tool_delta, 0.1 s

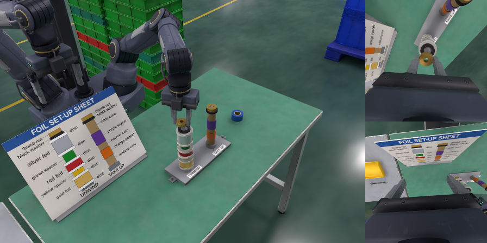R -371 485 749, 0 100 0, 68 0 73, 110. L -31 653 792, 0 100 0, 96 0 -28, 36. Base. Camera 1699, -3 64 77, 100 4 0

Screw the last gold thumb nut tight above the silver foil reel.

L492503506500500496490 B500500500
